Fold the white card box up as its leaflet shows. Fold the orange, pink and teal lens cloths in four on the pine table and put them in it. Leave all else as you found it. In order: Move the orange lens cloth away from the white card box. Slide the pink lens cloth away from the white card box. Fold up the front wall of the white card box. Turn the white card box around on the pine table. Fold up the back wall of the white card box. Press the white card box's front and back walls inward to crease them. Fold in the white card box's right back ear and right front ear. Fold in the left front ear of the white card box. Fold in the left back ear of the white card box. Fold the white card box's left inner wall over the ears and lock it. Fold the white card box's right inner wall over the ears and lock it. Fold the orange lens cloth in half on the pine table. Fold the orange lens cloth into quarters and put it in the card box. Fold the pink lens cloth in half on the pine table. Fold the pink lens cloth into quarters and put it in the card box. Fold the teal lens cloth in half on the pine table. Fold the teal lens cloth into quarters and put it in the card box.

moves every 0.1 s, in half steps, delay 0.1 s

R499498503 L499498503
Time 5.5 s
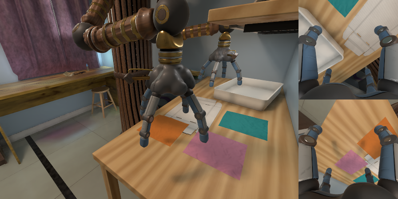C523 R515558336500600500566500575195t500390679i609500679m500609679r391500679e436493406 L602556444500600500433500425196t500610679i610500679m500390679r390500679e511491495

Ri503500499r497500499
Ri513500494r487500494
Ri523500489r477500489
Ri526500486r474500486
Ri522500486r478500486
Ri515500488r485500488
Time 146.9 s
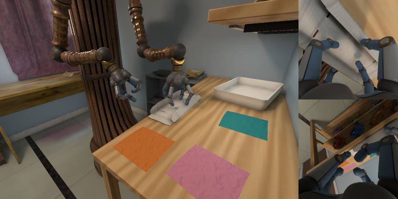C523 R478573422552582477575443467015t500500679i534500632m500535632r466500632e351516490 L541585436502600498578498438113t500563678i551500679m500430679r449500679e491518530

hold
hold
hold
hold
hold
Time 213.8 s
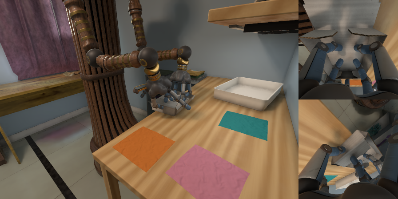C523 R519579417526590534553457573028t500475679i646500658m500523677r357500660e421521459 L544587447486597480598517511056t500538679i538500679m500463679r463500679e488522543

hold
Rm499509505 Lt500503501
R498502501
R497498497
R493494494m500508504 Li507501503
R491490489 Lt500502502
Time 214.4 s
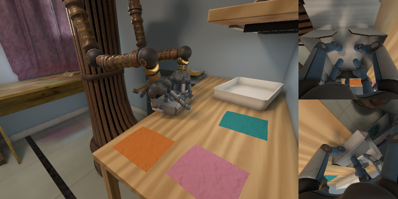C523 R518578416526590534553457573033t500475679i646500658m500528681r357500660e420521459 L544587447485597480598517511056t500538678i538500679m500463679r463500679e489522542

R488490488
R487488486m500502500
R487490484m500500499
R487490484m500499499
R487492484m500498499
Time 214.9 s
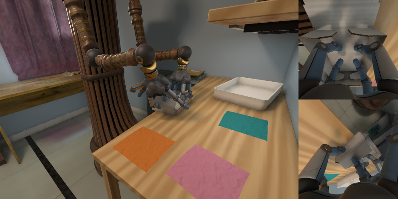C523 R515575411526590534553457573035t500475679i646500658m499529681r357500660e420521458 L544587447486597480598517511055t500537679i538500679m500463679r463500679e489522543

R488494483m500498499
R488496483m501497499
R489498485
R490498487m500498499
R492498491
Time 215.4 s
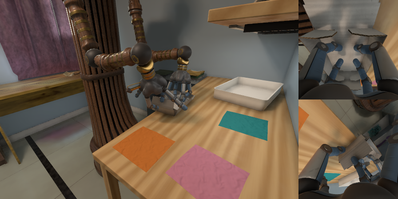C523 R511575407526590534553457573031t500475679i646500658m500526679r357500660e420521457 L544587447486597480598517511055t500537679i538500679m500463679r463500679e488522543

R497498497m500499499 Lt500504501
R502500504
R506500508 Li507502503
R505500511
R506498513m500501501
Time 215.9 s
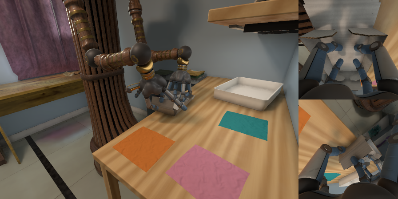C523 R512575407526590534553457573030t500475679i646500658m500524678r357500660e420521457 L544587447485597480598517511056t500538678i538500679m500463679r463500679e489522543

R507498512
R507500512 Lt500503502
R507502512
R508502514
R507504512
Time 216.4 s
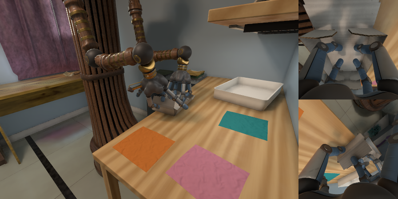C523 R514575410526590534553457573030t500475679i646500658m500524679r357500660e420521458 L544587447486597480598517511055t500537679i538500679m500463679r463500679e489522543

R507506512
R507508510 Li507501503
R507510510m500502501 Lt500503501
R505510511
R504510509
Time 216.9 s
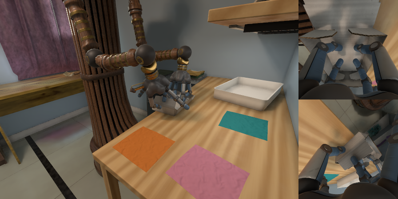C523 R516577413526590534553457573030t500475679i646500658m500524679r357500660e420521458 L544587447486597480598517511056t500538679i538500679m500463679r463500679e489522543

R503512507
R503512507
R503512507
R503512507
R502512506
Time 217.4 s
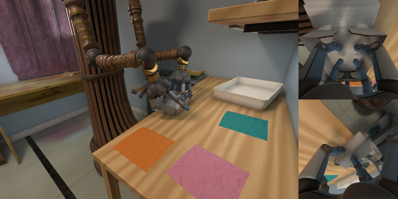C523 R517579414526590534553457573030t500475679i646500658m501524678r357500660e420521459 L544587447485597480598517511056t500538679i538500679m500463679r463500679e489522543

R500510504m499503502
Lt500502502
hold
Rm499504503
L498500501500498500500i508501502
L497498503500494504500t500503501
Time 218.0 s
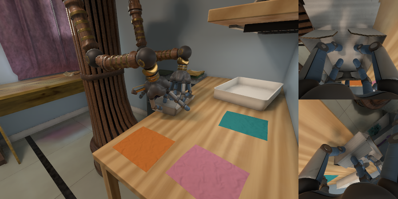C523 R517579414526590535553456573030t500475679i646500658m501524678r357500660e420521459 L544586447486597480598516511056t500538680i539500680m500463679r463500679e488522543

Rm498504503 L497496503499486509500
L496488506501480508500t500500499i504500501
L497478503501476508500t500499499i501500500
L499474503501474508500t500498499i495499499
L500478500503472507500i494499498
